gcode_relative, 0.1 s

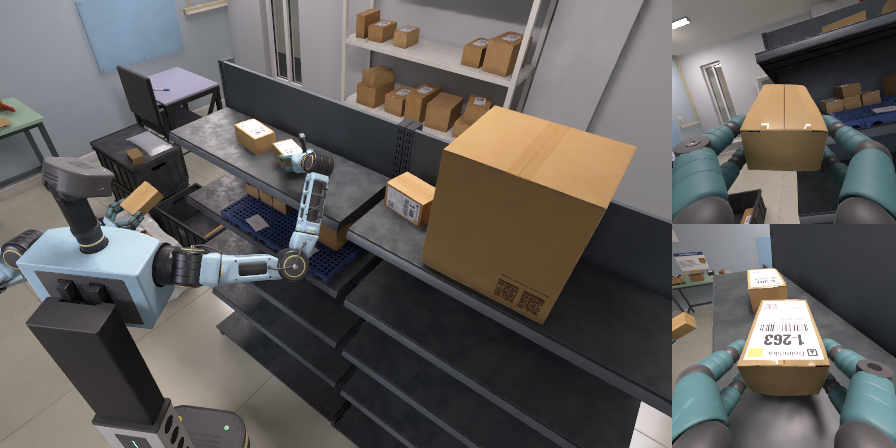R 556 -426 393, 75 52 -42, 57 -82 0, 71, tips 18 -43 131, 19 44 131, -19 44 131, -19 -44 131. L 516 230 127, 86 -48 19, -43 -87 -25, 72, tips 19 44 131, 19 -44 131, -19 -44 131, -19 44 131. Base. Camera -645 -714 1161, 75 9 -65, 13 -99 1

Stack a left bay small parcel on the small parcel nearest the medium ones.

T1 G91 G1 X-7.2 Y22.9 Z5.1 A0.6 B-0.4 C0.2 S56.4
T2 G91 G1 X-1.1 Y-1.2 Z0.1 A3.9 B-1.6 C-1.2 S56.7
